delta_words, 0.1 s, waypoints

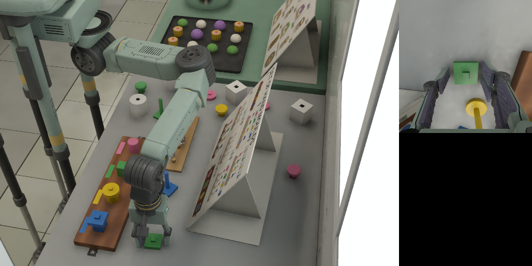R -142 1060 729, 0 100 0, -99 0 13, 55. Base. Camera 1081, -2 69 72, 100 2 0

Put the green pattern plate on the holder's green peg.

R tipaway 0 close 20 B500500500
